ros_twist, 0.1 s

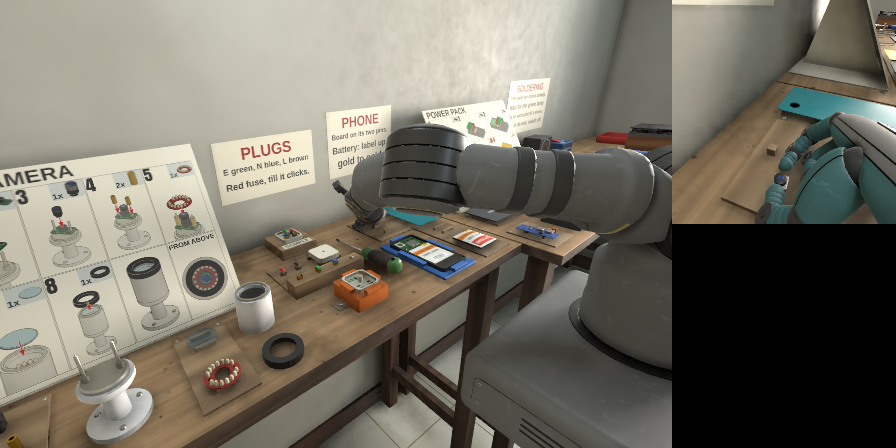R 634 -62 3, 65 -1 -76, -1 -100 0, 9, tips 15 24 90, 16 53 92, 5 38 53. Base. Camera 16 469 357, 75 -54 -39, -60 -80 -5

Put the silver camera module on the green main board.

twist: {linear: {x: -0.011, y: 0.009, z: 0.037}, angular: {x: -0.01, y: 0.54, z: 0.00}}
gripper: {position: 0.009}
thumb: {thumb_x: 0.000, thumb_y: 0.000, thumb_z: 0.000}
index: {index_x: 0.000, index_y: 0.000, index_z: 0.000}
middle: {middle_x: 0.000, middle_y: 0.000, middle_z: 0.010}
cmd_vel: {linear: {x: 0.000, y: 0.000}, angular: {z: 0.00}}
